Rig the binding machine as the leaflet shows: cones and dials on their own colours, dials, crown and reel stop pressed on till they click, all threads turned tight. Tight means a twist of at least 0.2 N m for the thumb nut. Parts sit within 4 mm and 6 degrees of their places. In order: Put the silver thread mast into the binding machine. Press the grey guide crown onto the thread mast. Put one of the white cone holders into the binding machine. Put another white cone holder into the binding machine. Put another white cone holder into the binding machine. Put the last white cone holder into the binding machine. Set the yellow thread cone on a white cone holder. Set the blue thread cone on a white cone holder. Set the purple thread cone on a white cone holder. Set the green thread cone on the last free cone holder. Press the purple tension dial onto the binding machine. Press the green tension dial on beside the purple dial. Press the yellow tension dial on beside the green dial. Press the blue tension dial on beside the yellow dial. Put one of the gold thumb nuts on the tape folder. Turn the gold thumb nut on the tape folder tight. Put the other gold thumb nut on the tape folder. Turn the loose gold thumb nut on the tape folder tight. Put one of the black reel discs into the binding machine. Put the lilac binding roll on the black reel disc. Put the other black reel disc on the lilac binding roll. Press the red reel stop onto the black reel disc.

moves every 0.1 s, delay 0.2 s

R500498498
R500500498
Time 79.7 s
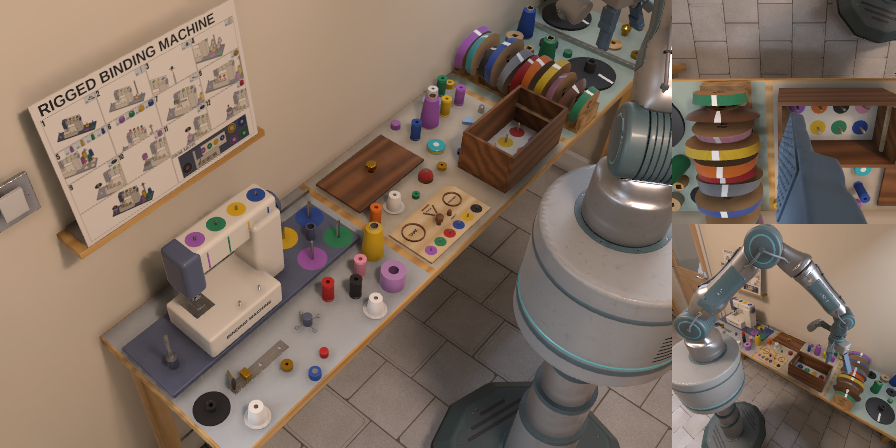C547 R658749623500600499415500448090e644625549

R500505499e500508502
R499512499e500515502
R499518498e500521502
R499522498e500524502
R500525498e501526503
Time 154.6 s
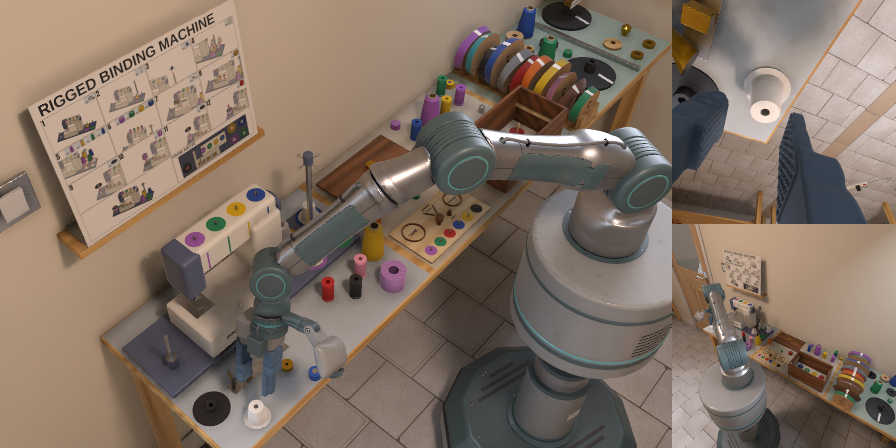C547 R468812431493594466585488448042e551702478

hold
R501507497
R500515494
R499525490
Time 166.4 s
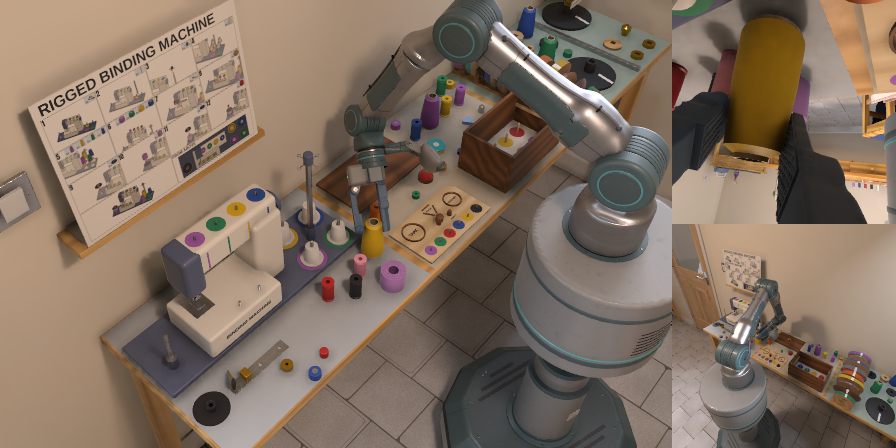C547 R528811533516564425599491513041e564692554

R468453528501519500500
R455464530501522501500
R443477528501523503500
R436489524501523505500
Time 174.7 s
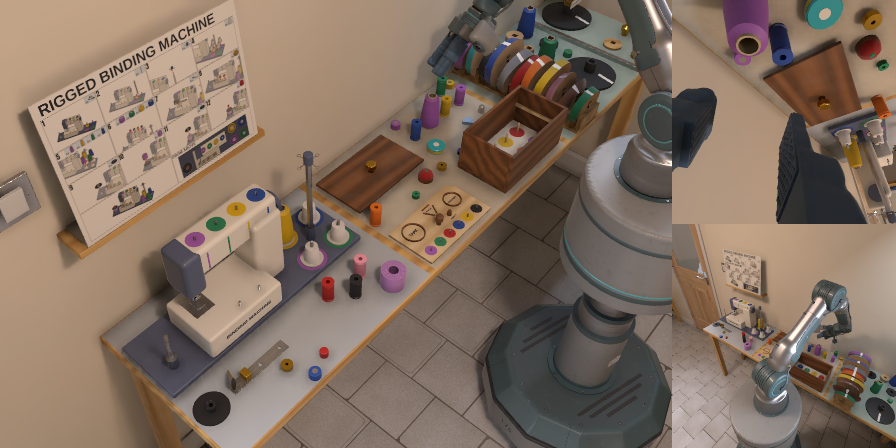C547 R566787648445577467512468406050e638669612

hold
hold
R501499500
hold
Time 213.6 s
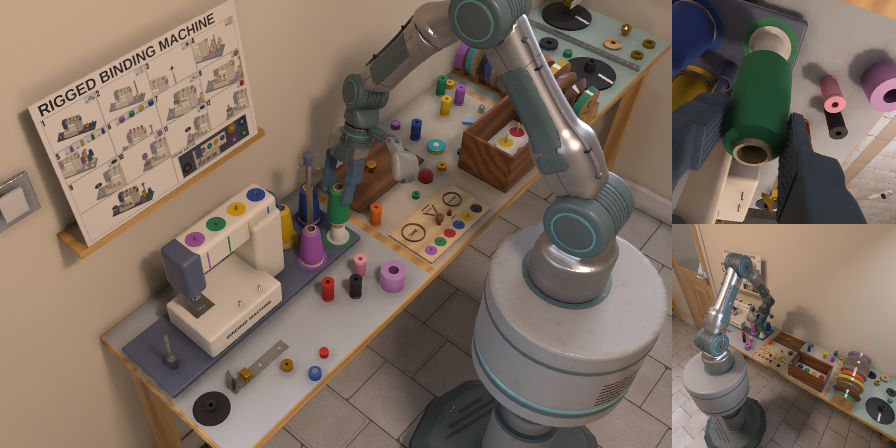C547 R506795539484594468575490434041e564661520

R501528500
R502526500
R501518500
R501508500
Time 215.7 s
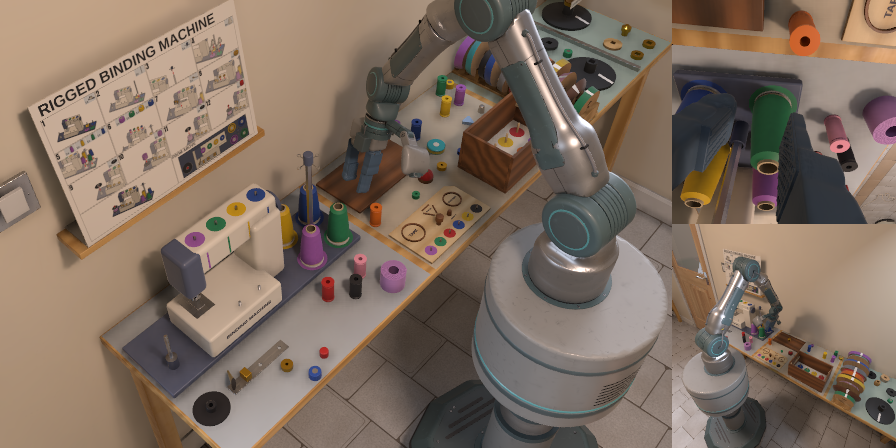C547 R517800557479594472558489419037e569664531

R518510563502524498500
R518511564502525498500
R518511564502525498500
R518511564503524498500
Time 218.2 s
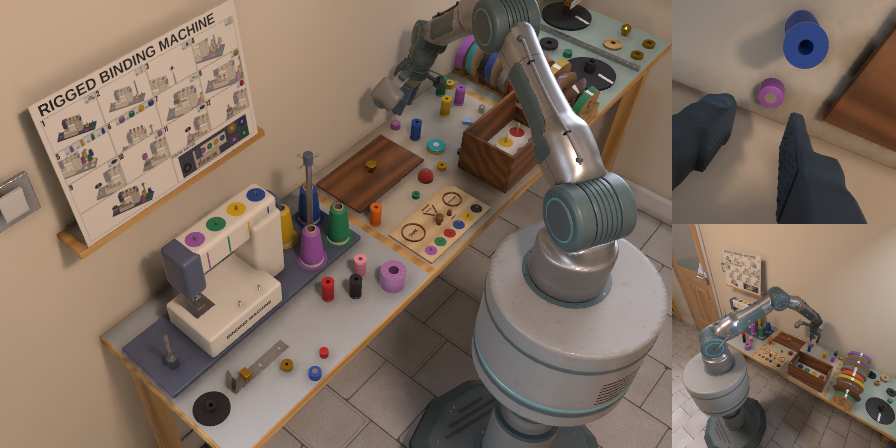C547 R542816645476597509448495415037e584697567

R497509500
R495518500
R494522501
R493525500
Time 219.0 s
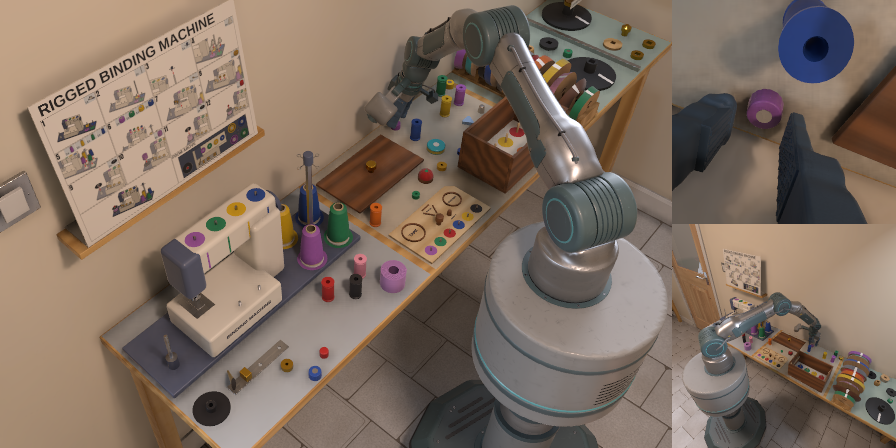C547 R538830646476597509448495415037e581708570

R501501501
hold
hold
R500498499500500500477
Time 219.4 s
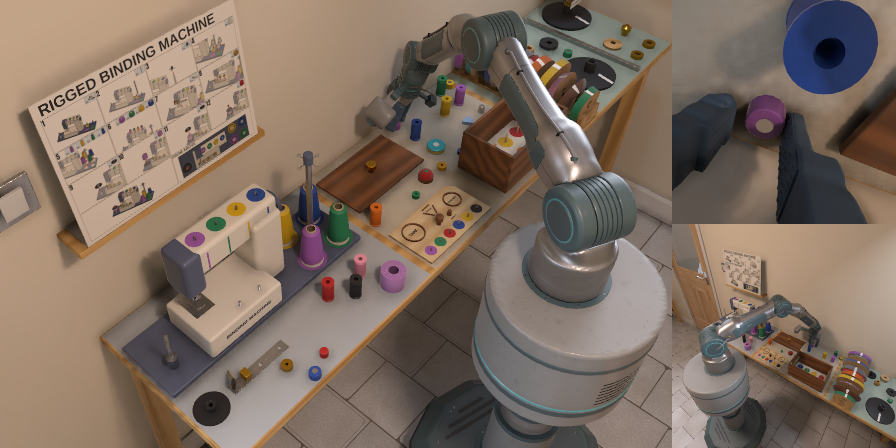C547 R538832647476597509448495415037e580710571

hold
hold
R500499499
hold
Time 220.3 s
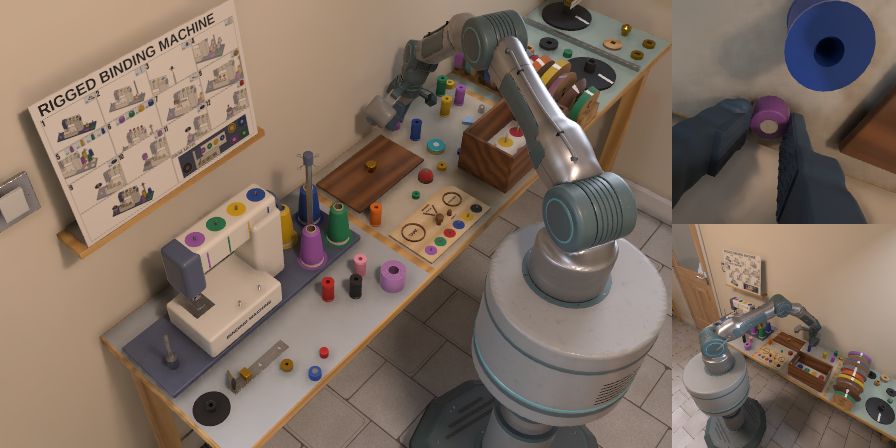C547 R538830647476597509448495415025e580709571

R483459463501497500500
R475461455499496500500
R470463452499495499500
R469464452499494499500
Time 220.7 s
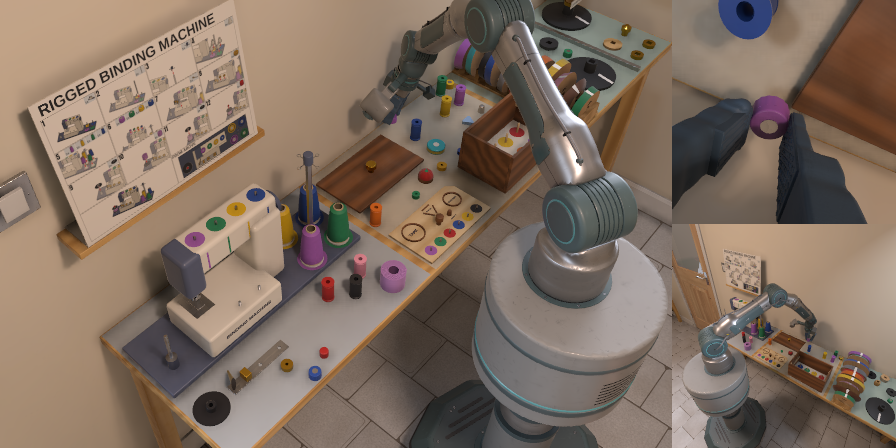C547 R533816636475596510450496413025e579694564

R468465452499494499500
R468466451498494500500
R468466451499494500500
R468465452499494500500
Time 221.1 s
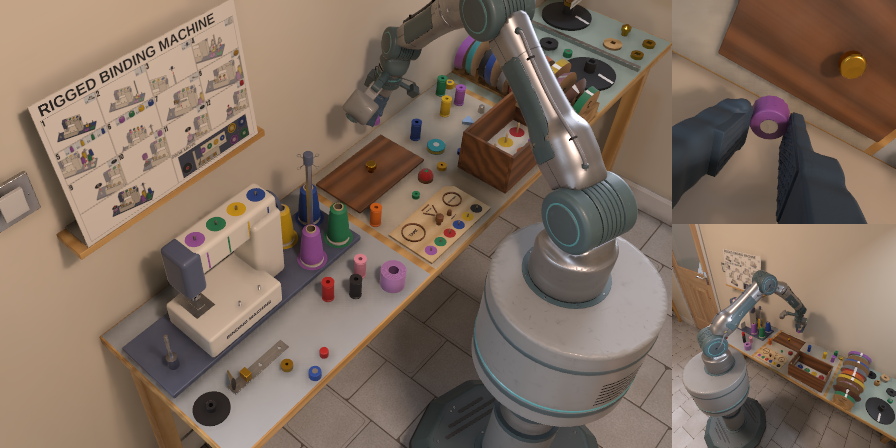C547 R520802616475597508457496410025e574679550

R467465452499494500500
R467466452499494500500
R468467452499494500500
R468466452499495501500
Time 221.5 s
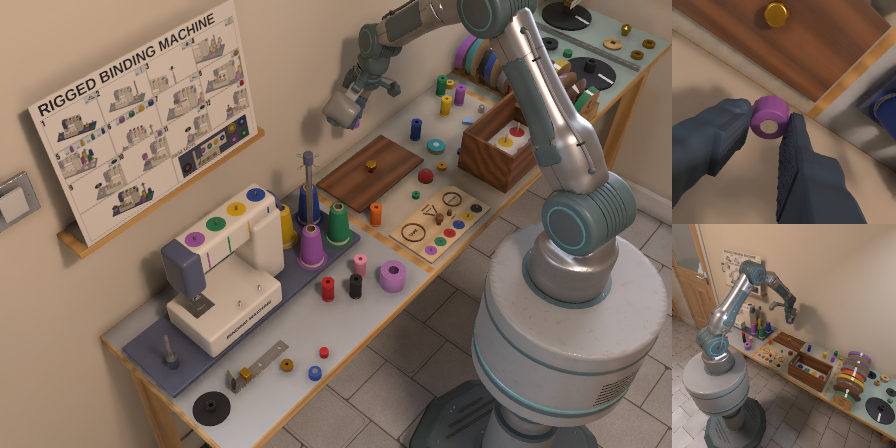C547 R507788597475597505464495407025e571667537

R468466452499495501500
R468466452500494500500
R469467451500494500500
R469467451500495501500
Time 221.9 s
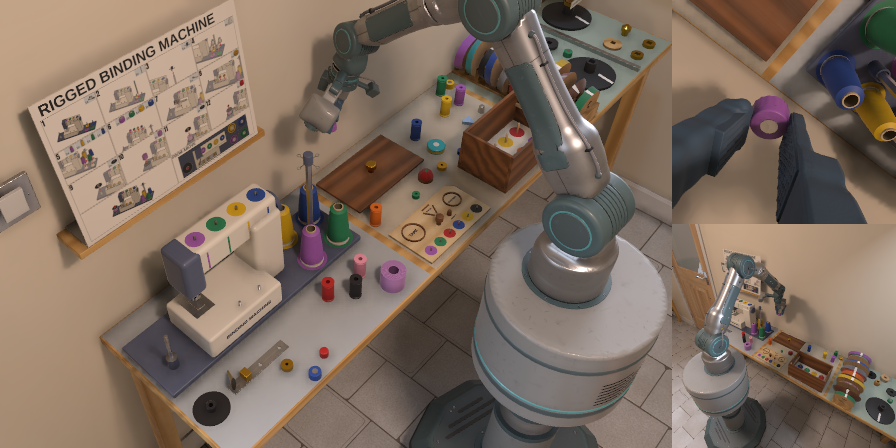C547 R493775577474597503471495404025e569660523

R470469450499495501500
R471472448499494501500
R473478444500494501500
R476485441500494500500
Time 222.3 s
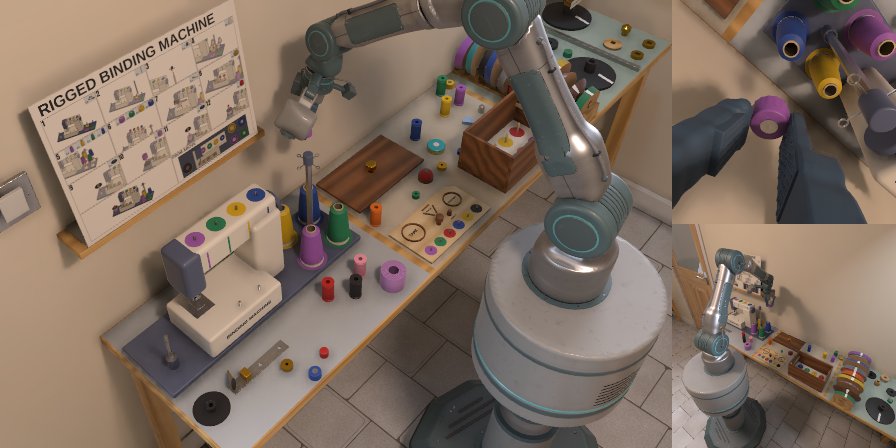C547 R480762557474597501479496402025e568655511

R476492440499492500500
R473496441499491500500
R468500443499489500500
R464501445499487500500
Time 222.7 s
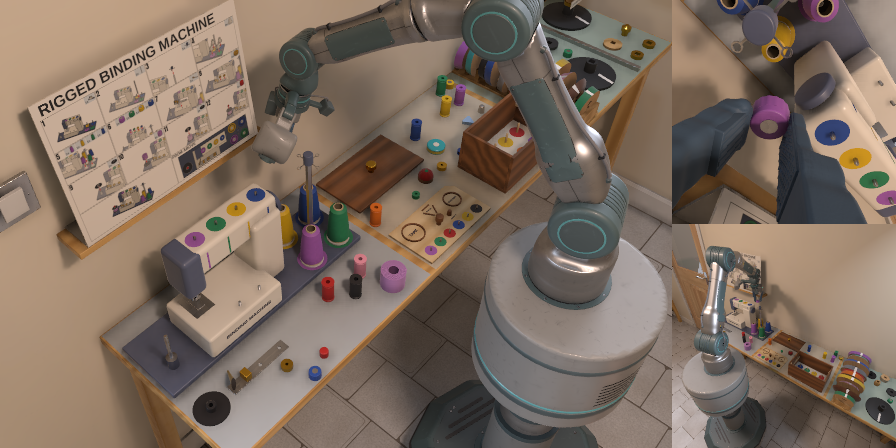C547 R469757533474597499488496401025e565653501

R461503447499486501500
R460503449500486501500
R459504449500486501500
R459505450500486501500
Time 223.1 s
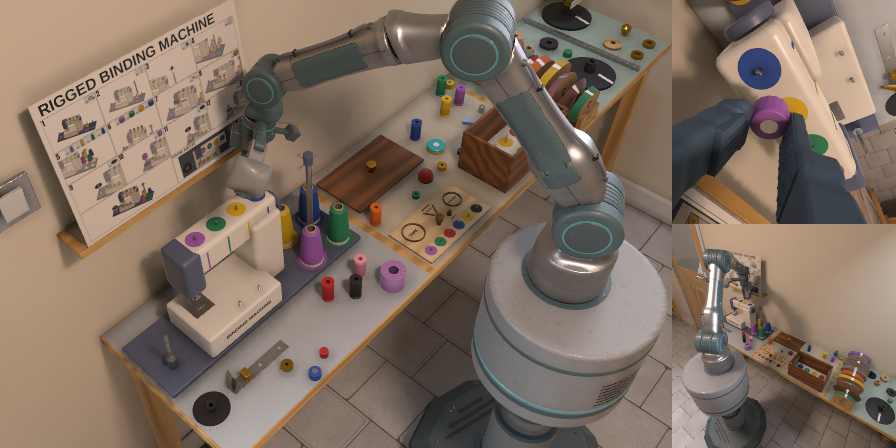C547 R451759508476597494509496400025e553659493

R462508456499487501500
R468508464499488501500
R477507476498492501500
R486504485499495500500
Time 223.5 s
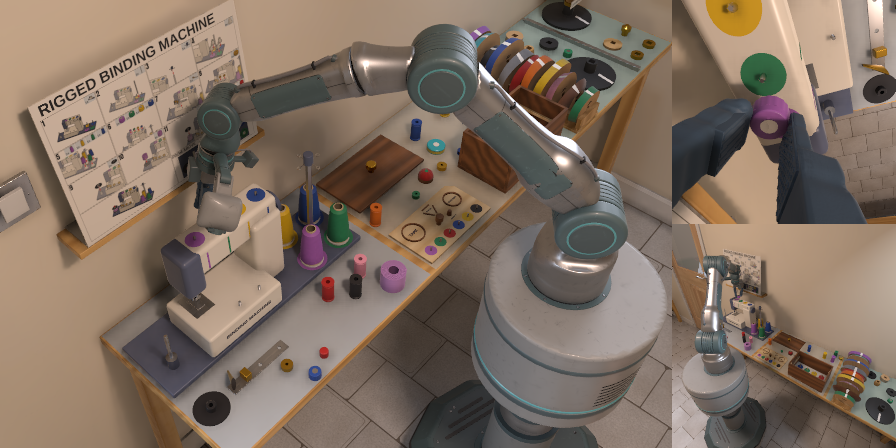C547 R436762491477597490525496403025e543667488

R494501494
hold
R502498500499500501500
R502498500
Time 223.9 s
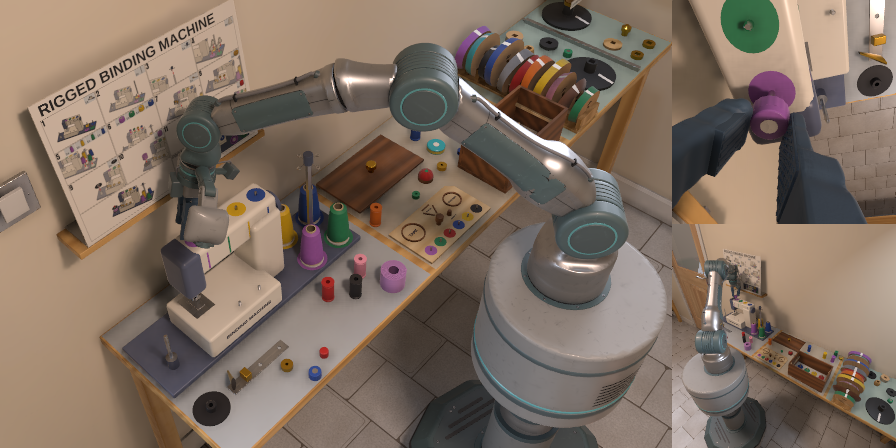C547 R431764486478597488532495405025e537674486

hold
hold
hold
R502498500
R503498501
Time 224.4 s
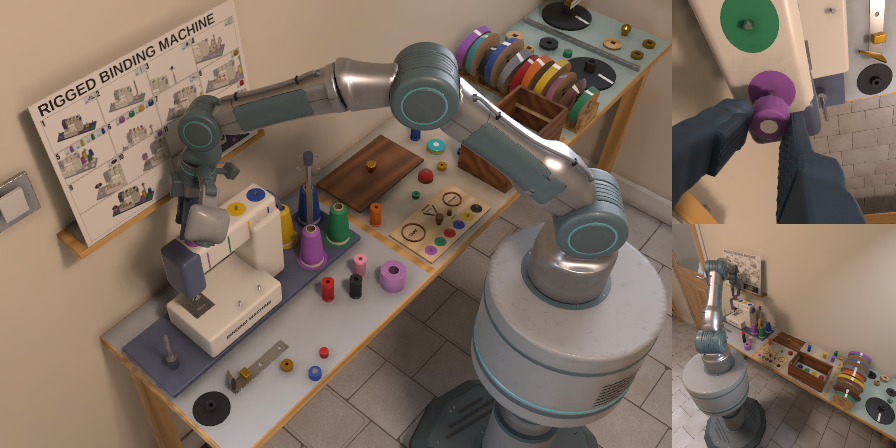C547 R431764486478597487532494405025e537674486

hold
hold
hold
R502504500499500499500
R502509500498500499500
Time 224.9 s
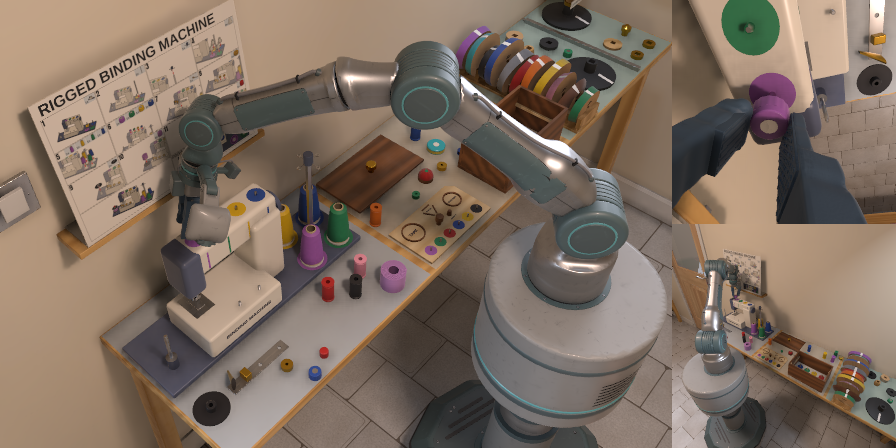C547 R431763486478597487532494405025e537674486

R501514500498500499500
R501515500
R502515500
R502513499
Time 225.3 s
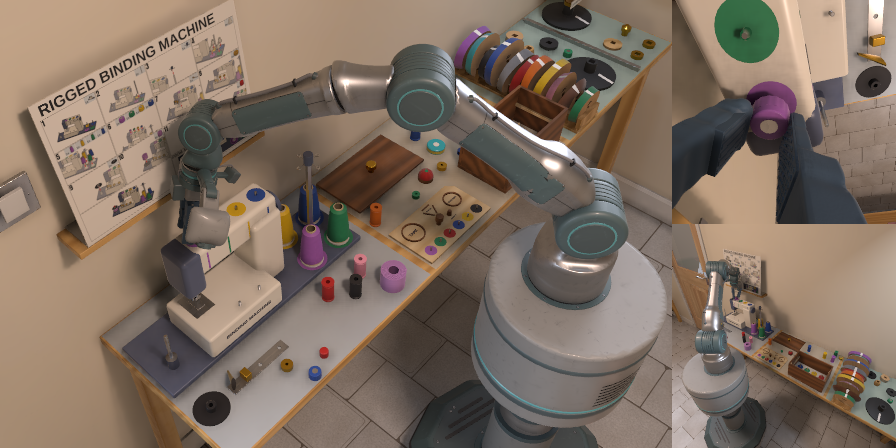C547 R431768486479597485532492405025e536676487

R502513499
hold
R502509499
R501504499
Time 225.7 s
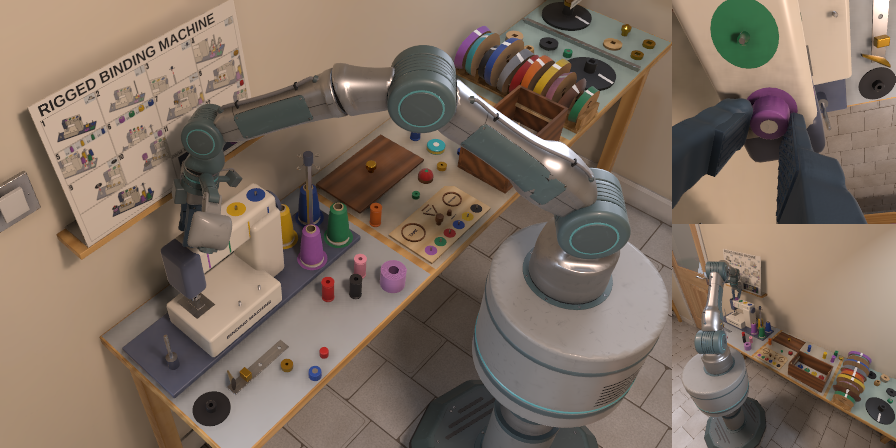C547 R431769486478596486532493405025e535676487

R501500499
R501496499
hold
R501495499
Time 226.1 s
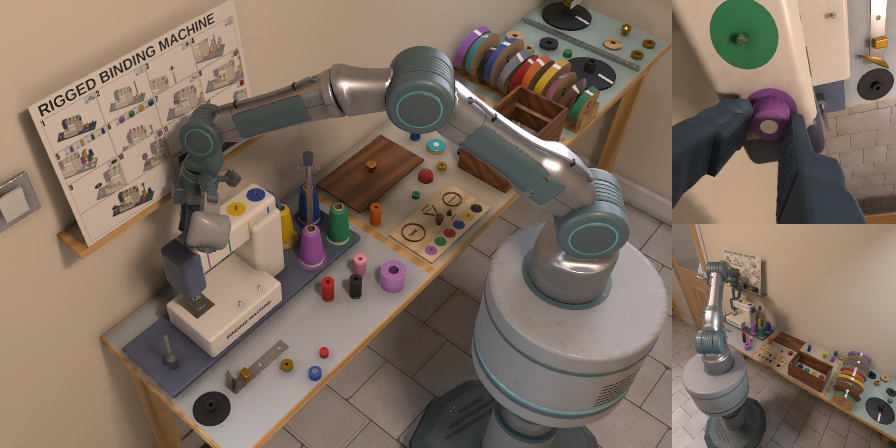C547 R431769486479597485531492405025e535677487

hold
hold
R502498500
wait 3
R502498499500500500511
hold
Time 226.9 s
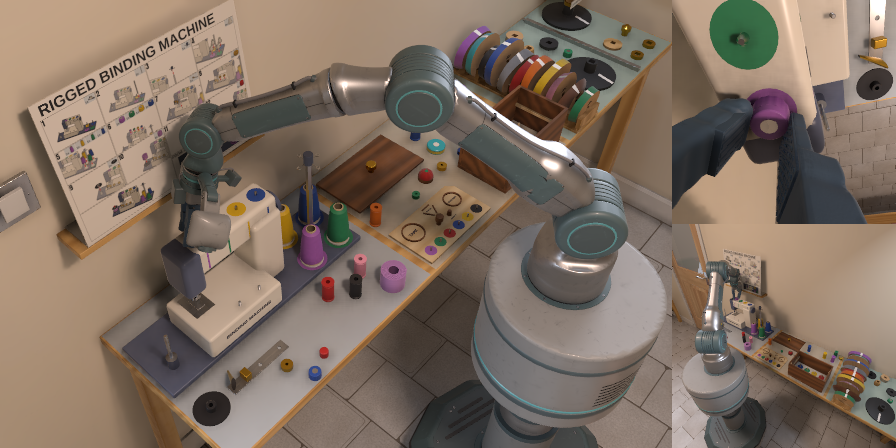C547 R431769486479597485531492405025e535676487

hold
hold
hold
hold
R502496500
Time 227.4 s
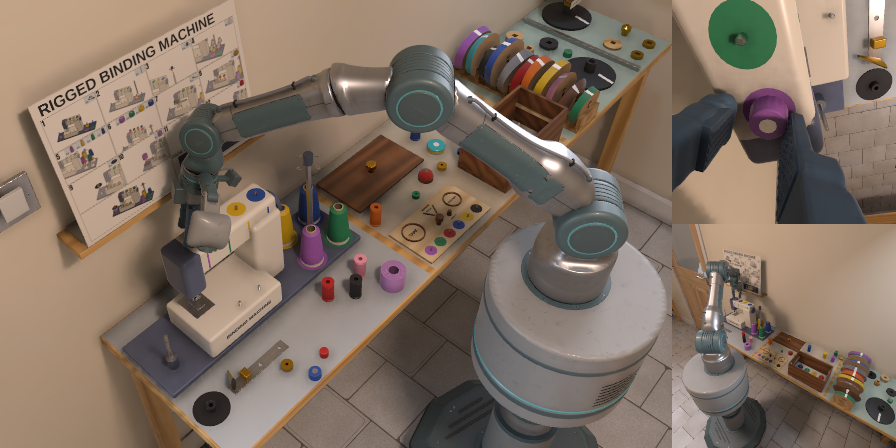C547 R431769486479597485531492405036e535676487

R504489499
R511482501500501500500
R524479506500504500500
R538482514500507500500
R551489520500510499500
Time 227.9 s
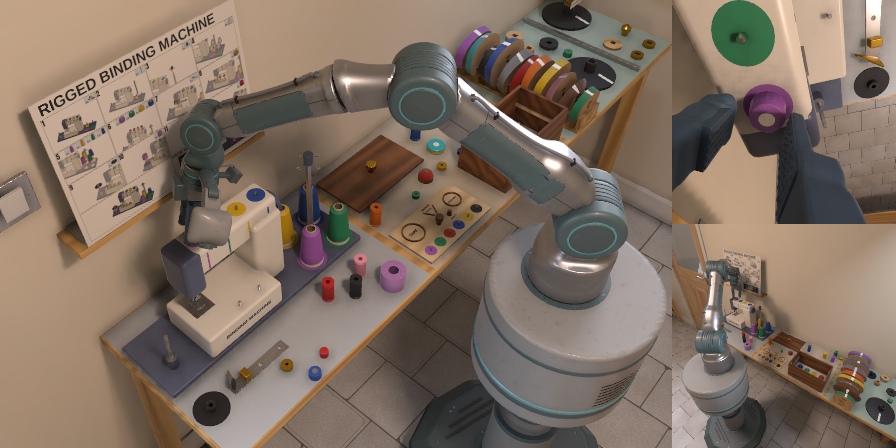C547 R433766486479597485531492405036e537674487

R560497524500512498500
R563503526500513498500
R563508526500514498500
R562511526499514497500
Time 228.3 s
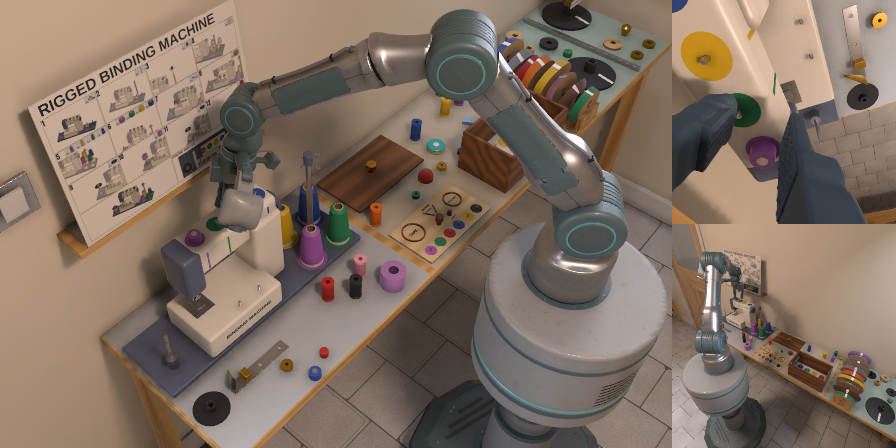C547 R455762495478597488516491402036e557656489

R560513528498513497500
R559515530497512497500
R558517532497512497500
R554518536497511497500
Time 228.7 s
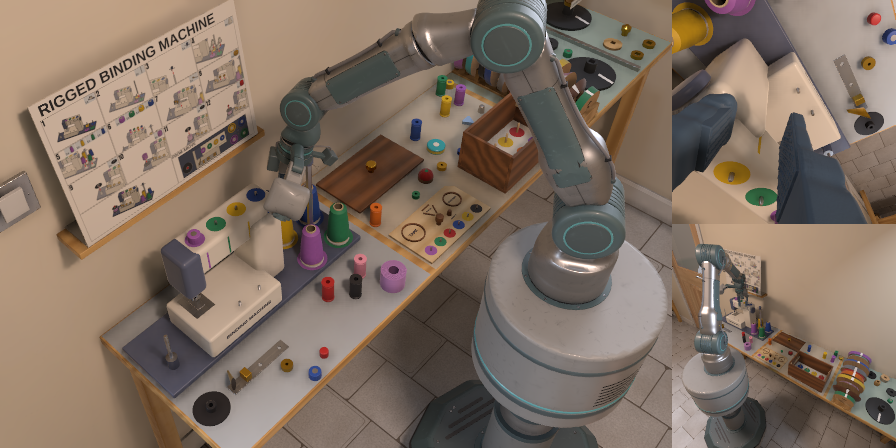C547 R477766505478597490499490401036e568650491

R549518541497509496500
R543518548497507496500
R539518552497505497500
R537518554497505497500
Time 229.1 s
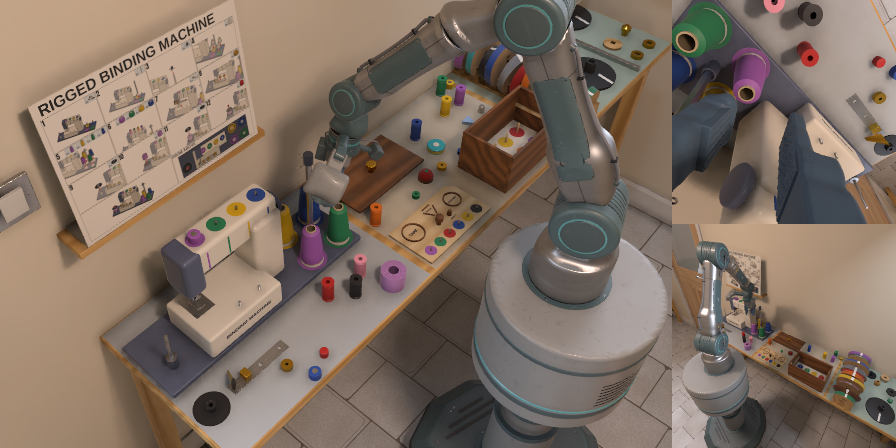C547 R499773519480597488483485403036e576647497

R535518555497505497500
R534518556497504497500
R534518557498504497500
R533517557498504497500
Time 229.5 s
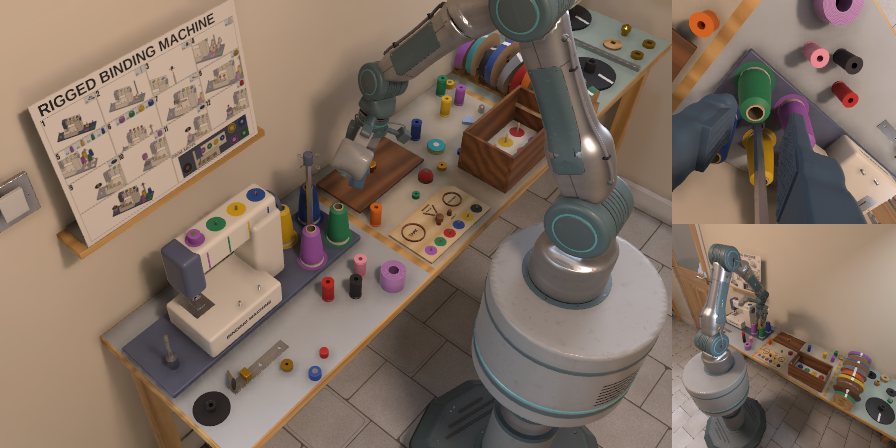C547 R514781541482597484475480405036e577649509

R533517557498504497500
R533518557497504497500
R532517555497504497500
R530516550498504497500
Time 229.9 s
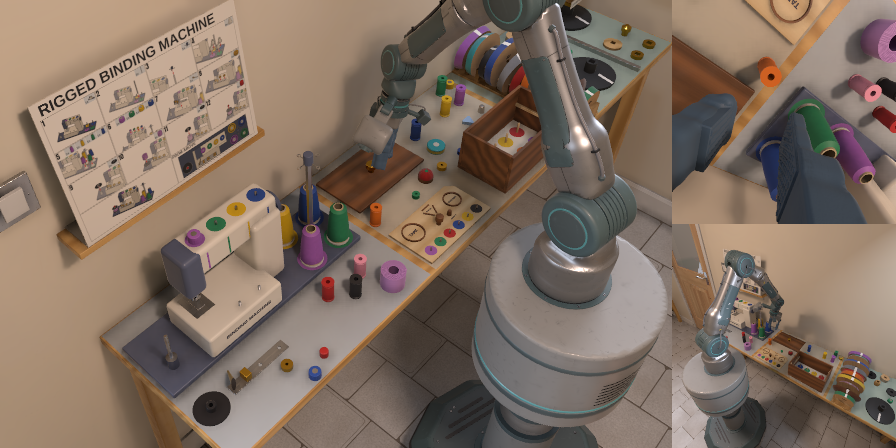C547 R527789563484597481469477408036e578656525

R525513542499503497500
R517509529499502498500
R509505517
R504501507
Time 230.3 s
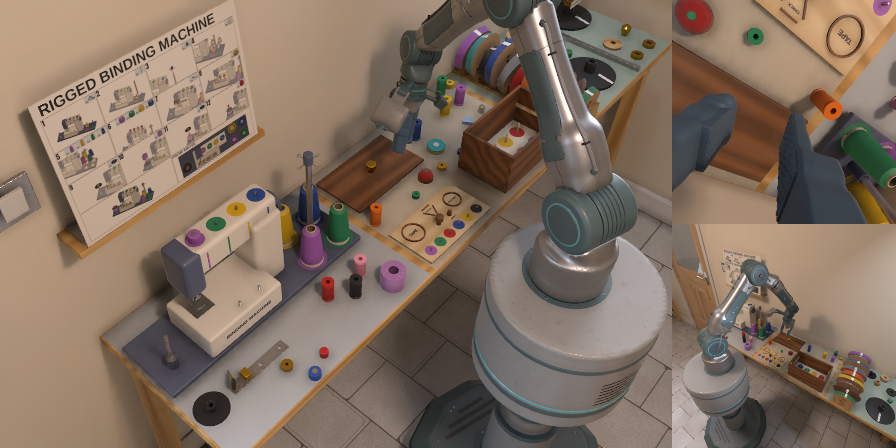C547 R539795584487596477463474411036e581665540

hold
hold
hold
hold
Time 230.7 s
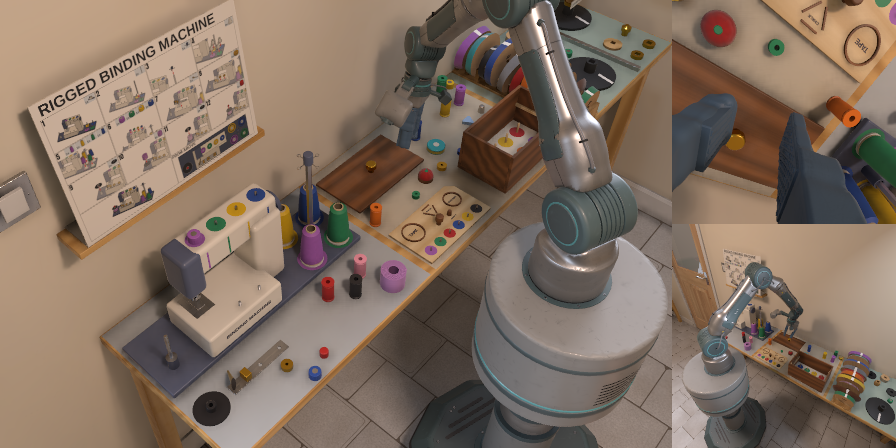C547 R542797588487596477462473411036e582667543

hold
R499499499
hold
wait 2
B500499500
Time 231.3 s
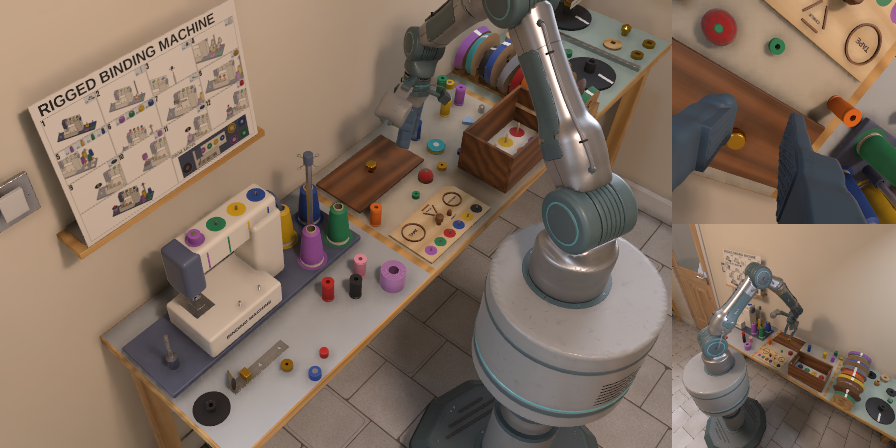C547 R542797588487596477462474411036e581667543

B502493500
B505483500
B508472500
B511462499
R502499500 B513454499
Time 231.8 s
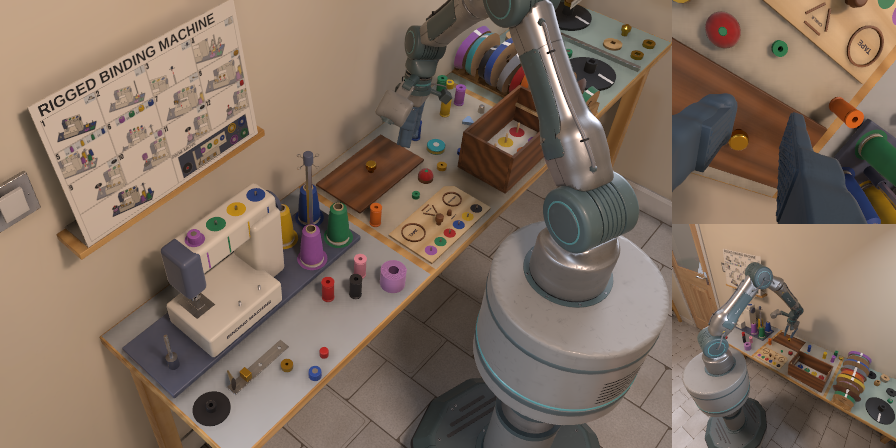C547 R543797590487597477462474411036e583667545

B516447499
R501499499 B517441500
B519436499
B519432499
